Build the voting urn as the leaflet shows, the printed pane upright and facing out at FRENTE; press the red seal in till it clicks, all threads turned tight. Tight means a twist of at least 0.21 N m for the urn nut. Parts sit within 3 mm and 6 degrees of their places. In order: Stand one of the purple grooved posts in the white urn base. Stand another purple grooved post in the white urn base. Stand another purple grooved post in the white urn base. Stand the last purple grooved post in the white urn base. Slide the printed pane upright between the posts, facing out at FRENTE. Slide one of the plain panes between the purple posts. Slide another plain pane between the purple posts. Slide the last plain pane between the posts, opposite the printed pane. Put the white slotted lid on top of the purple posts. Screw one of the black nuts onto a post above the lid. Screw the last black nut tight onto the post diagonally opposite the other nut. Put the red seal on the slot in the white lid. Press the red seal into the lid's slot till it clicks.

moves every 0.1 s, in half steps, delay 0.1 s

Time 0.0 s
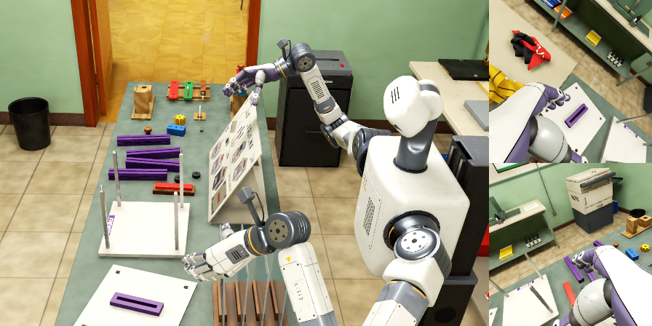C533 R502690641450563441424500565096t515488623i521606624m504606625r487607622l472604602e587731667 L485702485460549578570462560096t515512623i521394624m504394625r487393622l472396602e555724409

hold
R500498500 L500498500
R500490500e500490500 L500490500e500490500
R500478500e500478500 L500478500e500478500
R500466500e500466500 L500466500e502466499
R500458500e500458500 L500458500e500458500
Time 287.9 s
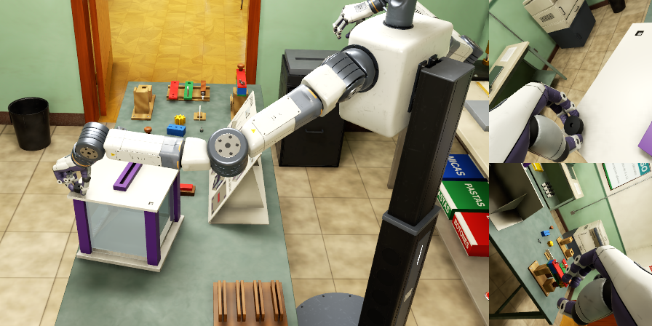C533 R596676747475590536405485472022t515528624i524565625m506566625r490541566l479539559e695674711 L396722558499600500580501439020t515469624i524434625m506436624r490457556l478458551e495674534

Lt500502500i500498500m500498500
Lt501503500i500496500m500496500
Lt501509500i500492500m500492500r500501501l500501501
Lt502510500i500491500m500490501r500501502l500500503
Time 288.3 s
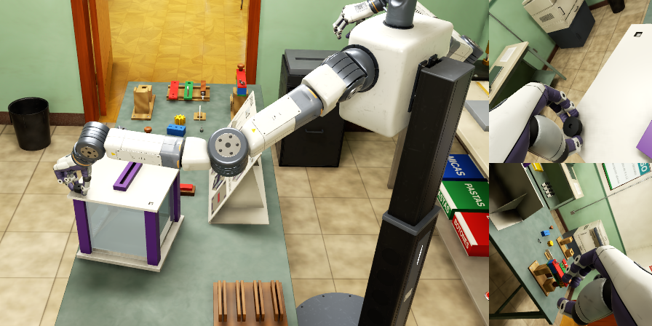C533 R596676747475590536405485472022t515528624i524565625m506566625r490541566l479539559e695674711 L396722559500600500579500439026t513473624i524431625m506432624r490457556l478458551e495674534

Lt502510500i500492500m500491501r500502506l501502505
L499502498500502500500i500494500m500498501r500501504l500501503
Lt500501500r500502506l501502505
L499502498500500500500t500498500r500501505
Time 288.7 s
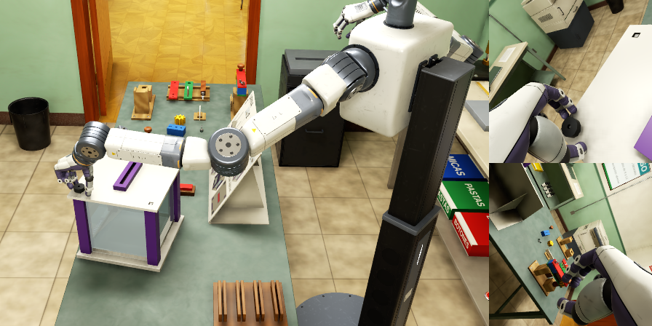C533 R596676747475590536405485472022t515528624i524565625m506566625r490541566l479539559e695674711 L396722559500600500579500439045t516483624i524422625m506424625r490459561l478460555e495674534

L500502500499494498500m500502500l501501503
L499502498499480498500t500497500l500500502
L501502497499464498500t500493499i499504499m500504499l501500500
L501502497500442500500t500493499i499505499r500500499l500500499
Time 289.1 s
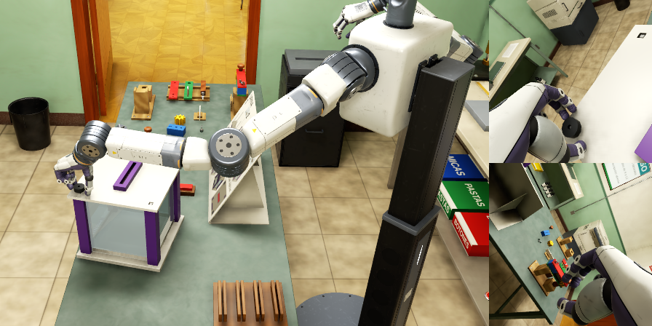C533 R596676747475590535405485472022t515528624i524565625m506566625r490541566l479539559e695674711 L396722559500600500584500445042t515480624i524421625m506426625r490460565l479461559e495674534

L500504500500426500500t500493499i499506500m500504499r500500498l500500498
L498502501500414500500t500504501i500502501m500498501r500500501l500500501e511516495
L500502500500406500500i501501501
L498504501499400498500
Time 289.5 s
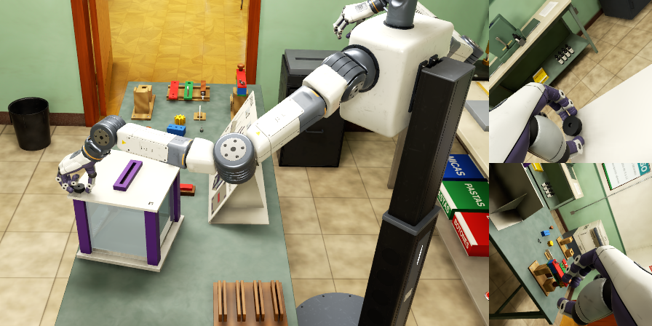C533 R596676747475590536405485472022t515528624i524565625m506566625r490541566l479539559e695674712 L397722559500600501600500491033t515476624i523427625m506428625r490460565l479461559e499675529

L498504501497400499500
L497504499497400499500i500499500
L499504498499402498500
L500504500499412498500
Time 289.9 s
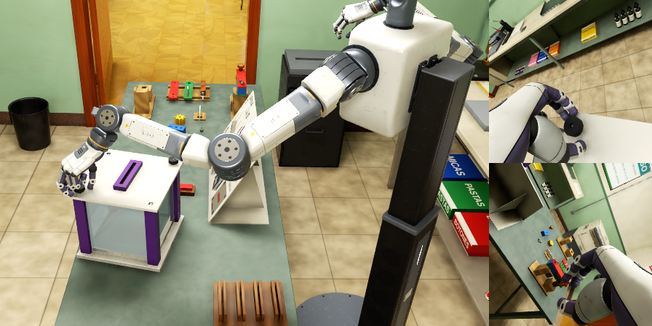C533 R596676747475590536405485472022t515528624i524565625m506566625r490541566l479539559e695675712 L396722559499600500584501554038t515480624i524427625m506426625r490460566l479461560e496680538

L501504502499424498500
L502502503499442498500m500499500
L502502503499462498500
hold
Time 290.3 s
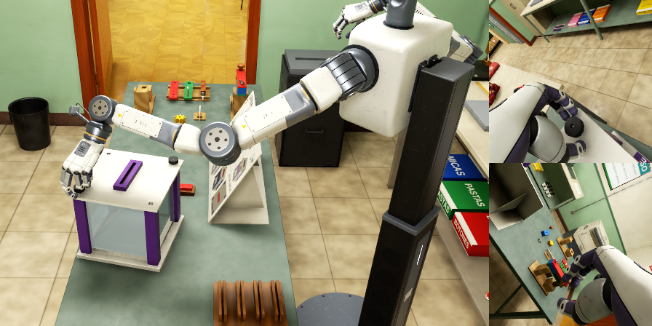C533 R596676747475590536405485472022t515528624i524565625m506566625r490541566l479539559e695675712 L396722559499600500551500586039t515480624i524426625m506426625r490460566l479461560e489680553

L500502500499494498500m500501500
hold
hold
Lt500501500
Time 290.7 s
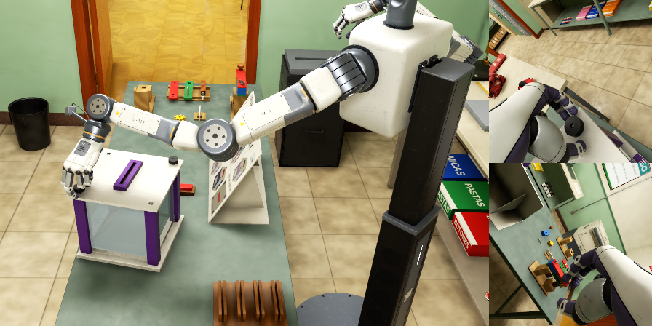C533 R596676747475590536405485472022t515528624i524565625m506566625r490541566l479539559e695675712 L396722559500600500547500588039t515480624i524426625m506426625r490460566l479461560e488679556

hold
Lt500491500i500510500m500510500
Lt501487498i499507499m500506498r500500499l500500499
Lt503469491i498515496m500514495r500500497l500500497
Lt505457479i497522492m499520490l501500497
Li497522492m499519492r500500497
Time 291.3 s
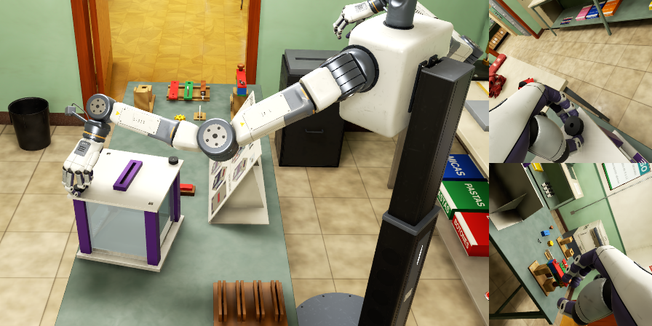C533 R596676747475590536405485472022t515528624i524565625m506566625r490541566l479539559e695675712 L396722559500600500547500588022t515471623i523433625m506434623r490460565l478461559e488679556

Lt506463481m499517493r500500497l501499497
Lt505470487i498518494m500513495
Lt505469486r500500497
Lt506465483i498520493m500515493r500500497l500500498
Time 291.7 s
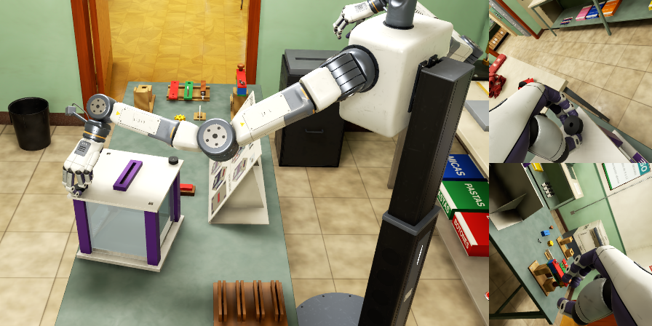C533 R596676747475590536405485472022t515528624i524565625m506566625r490541566l479539559e695675712 L397722559500600499547501588019t514469623i523433625m505436623r490460561l479460555e488679556

Lt506463481i497521493m500516493l500500498
L499502498500504500500t505464482m500515493r500499497l500500498
L499502498500514500500t505465483i498520493m500515494l500499498
L499502498502528499500t505467484i498519493m499514494
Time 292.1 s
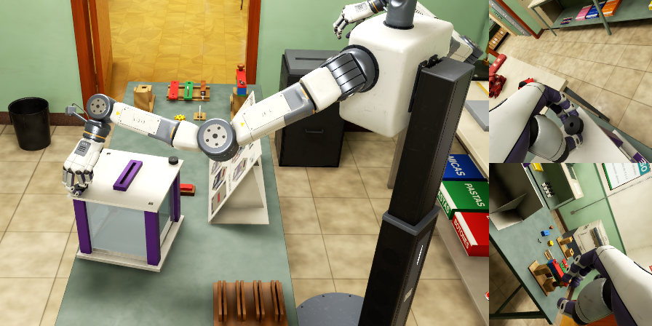C533 R596676747475590536405485472022t515528624i524565625m506566625r490541566l479539559e695675712 L397722559500600499547501588019t515469623i523434625m506437623r490460558l479460553e488680556

L497502499502542499500t504468486i498518494m499513495r499499499
L497502499500548500500t504470487l500499499
L497502499501542502500t504471488i497516495m499512495r500499499
L497502499501530502500t504472488m499511495r500498499
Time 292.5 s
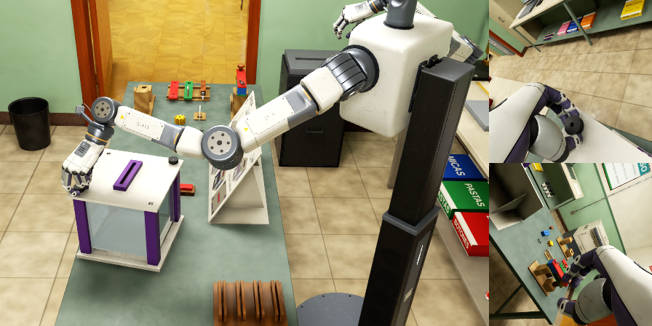C533 R596676747475590536405485472022t515528624i524565625m506566625r490541566l479539559e695675712 L397722559500600499567500574019t515469623i525434625m506437624r490458557l478459551e491681548

L498502501502516499500t503473489i497515495
Lm500510496
Lt503475490m500509496
Lt502479492i499513496m500507497
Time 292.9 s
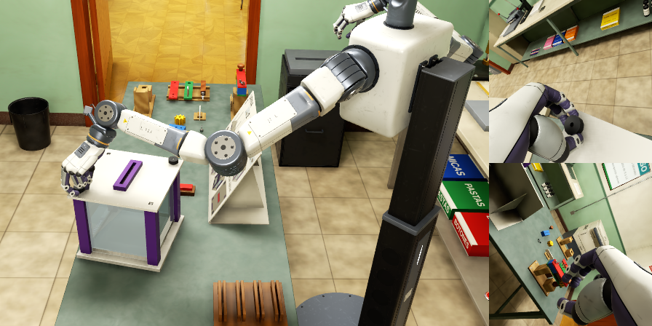C533 R596676747475590536405485472022t515528624i524565625m506566625r490541566l479539559e695675712 L397722559500600500576500565019t516469623i523433625m505437624r490457556l478458551e493681544

Lt502474490i498515495m500510496
L498502501500510500500t503469487i498518494m500512495
L498502501500522500500t504467485i498519493m500513494
L498502501500536500500t504464483i498522492m500516493
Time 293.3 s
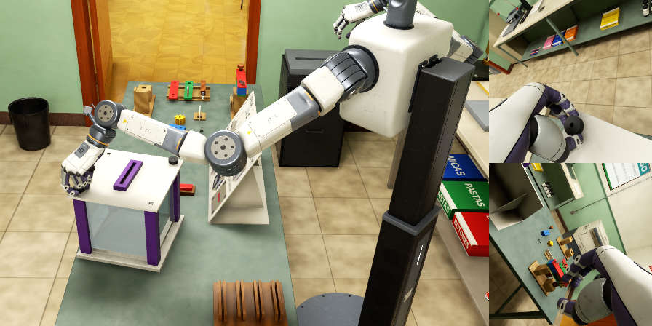C533 R596676747475590536405485472022t515528624i524565625m506566625r490541566l479539559e695675712 L397722559500600500577500563019t515469623i523434625m505437624r490457556l478458551e493681544

L498502501500546500500t504464484i497521493
L498502501502546499500
L499502503502536499500t504469487i496518494m500513494
L499502503500522500500t504470488m500513495
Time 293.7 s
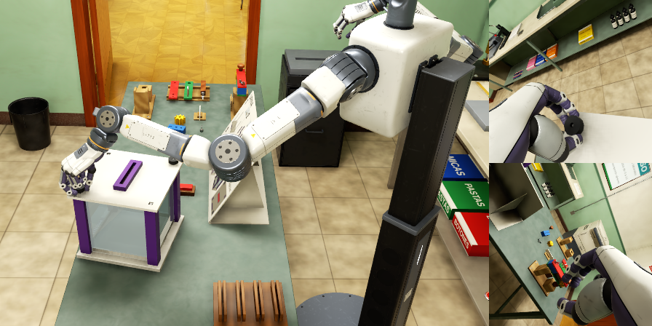C533 R596676747475590536405485472022t515528624i524565625m506566625r490541566l479539559e695675712 L396722559500600499590501544019t515469623i524434625m506437624r490457556l478458551e496680537

L499504503500510500500t503478492i499514496m500509497
Lt503477492i499515496m499510497
Lt503475491m499511496
hold
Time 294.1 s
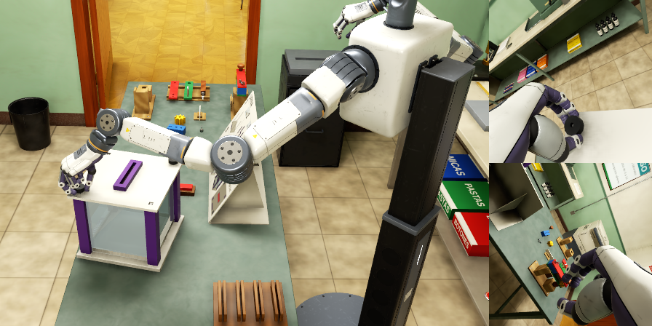C533 R596676747475590536405485472022t515528624i524565625m506566625r490541566l479539559e695675712 L396722558500600500595500531020t515470624i524434625m506436624r490457556l478458551e497680535

L499504503500504500500t503476491
L499504503500514500500t503476492m500510496
L499504503502528499500e505488482
L499504503502542499500
